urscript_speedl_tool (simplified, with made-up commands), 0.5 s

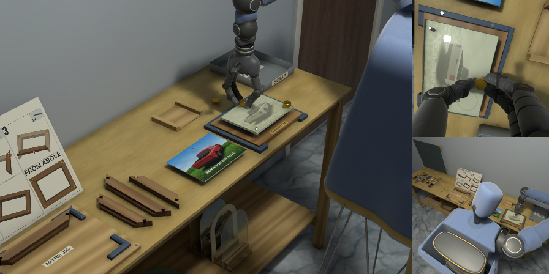R 128 1183 1968, 0 100 0, -86 0 50, 19, tips 0 -23 177, 15 19 178, -15 19 178. Base. Camera 1253, 0 56 83, 100 0 0

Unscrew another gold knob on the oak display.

speedl(in_tool([-0.001, 0.000, 0.001, 0.00, -0.01, -0.04]), a=5)
rq_move(232)
set_thumb([0.000, -0.001, -0.001])
set_index([0.000, -0.011, 0.000])
set_middle([0.000, -0.006, -0.002])
set_base([0.000, 0.000, 0.000])
